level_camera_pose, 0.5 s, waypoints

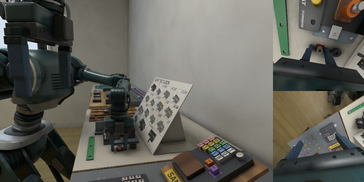R -158 34 304, 0 100 0, 9 0 100, 110. L -67 320 635, 0 100 0, 98 0 21, 38. Base. Camera 332, 0 15 99, 100 -1 0
R460509326500600500509500600110 L483580409500600500598500521038 B500500500

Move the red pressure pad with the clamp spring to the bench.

R461509326500600500509500600110 L484576409500600499598500522039
